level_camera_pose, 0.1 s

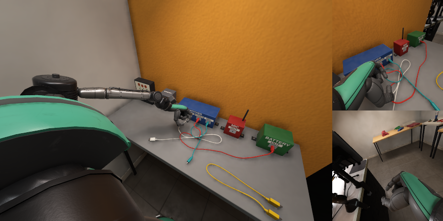R 696 312 66, 62 63 47, 50 15 -86, 10, tips 15 29 124, 15 65 125, 7 44 74, -10 40 66, -21 39 60. L 86 464 443, 30 87 -39, -78 -1 -63, 11, tips 17 -29 107, 18 -65 108, 7 -44 74, -10 -40 66, -22 -39 59. Base. Head 43 38. Camera 552, -2 64 77, 100 3 0
R674578267562563547550515414010t500500500i500500500m500500500r500500500l500500500 L521616361530587461422499437011t500500500i500500500m500500500r500500500l500500500 B500500500 E500500

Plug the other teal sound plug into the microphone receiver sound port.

Ri500499500 L522616358524587457413499451011l500500499
